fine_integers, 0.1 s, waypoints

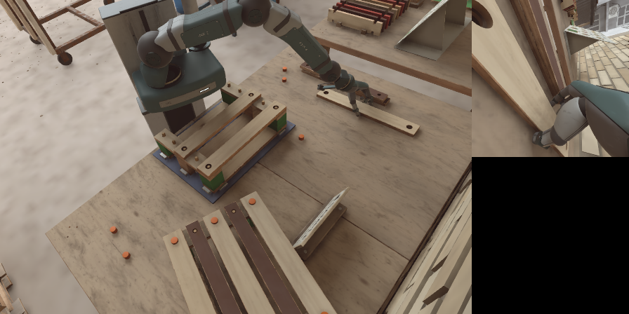R 355 667 865, 53 12 -84, -23 97 0, 41, tips 15 8 125, 15 85 126, 7 43 74. Base. Camera 1017 -72 1738, -61 17 -77, 41 91 -12
35466,66680,86515,-2907,25535,877,4055,1508,846,12475,1519,8453,12583,657,4347,7403,0,0,0

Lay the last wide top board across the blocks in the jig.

35457,66609,86580,-2839,25538,868,1949,1639,2492,12338,1652,6674,12393,657,4347,7153,1,0,0
